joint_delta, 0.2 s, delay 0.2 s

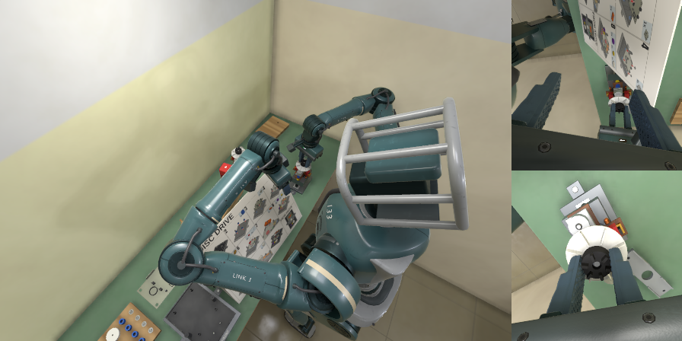R joints 99 59 -94 130 -85 90 170, 345 -208 155, 2 0 -100, 99 -16 2, 27. L joints 115 35 -77 117 -54 88 -16, 299 46 332, -7 -28 -96, 97 -25 0, 72. Torso joints 360. Base. Camera 66 405 958, 40 -44 -80, -75 -66 -1

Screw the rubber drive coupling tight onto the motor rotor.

R498499501496509501493513 B500500500
